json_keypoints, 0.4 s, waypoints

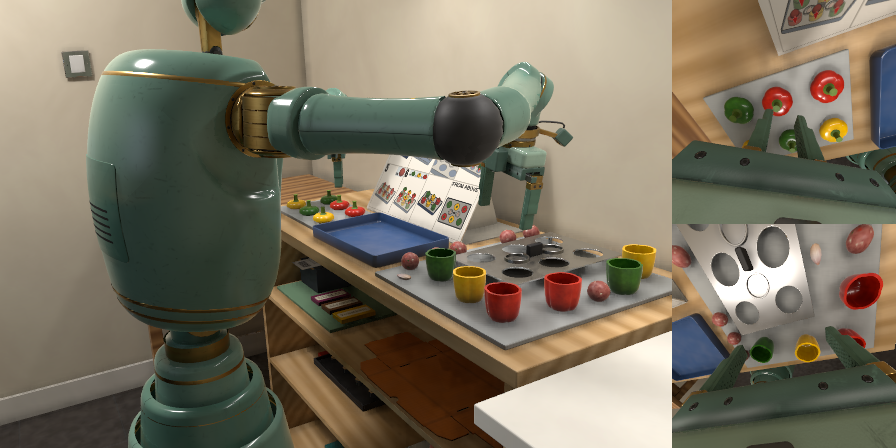R 448 -384 953, -3 15 -99, -22 -97 -14, 110. L 560 293 890, -1 1 -100, -62 -78 0, 31. Base. Camera -380 -1092 1244, 53 80 -27, 82 -57 -6
{"right": {"points": [452.0, -401.9, 1071.7, 462.8, -321.6, 961.9, 434.0, -447.2, 944.2]}, "left": {"points": [561.1, 292.3, 1009.8, 544.4, 273.0, 889.8, 576.1, 313.0, 889.8]}, "base": [0.0, 0.0, 0.000]}

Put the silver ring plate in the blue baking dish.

{"right": {"points": [471.5, -366.5, 1094.2, 479.2, -301.9, 974.2, 463.9, -431.0, 974.1]}, "left": {"points": [560.9, 292.3, 1009.6, 544.1, 273.0, 889.6, 575.9, 313.0, 889.6]}, "base": [-0.1, 0.1, 0.000]}
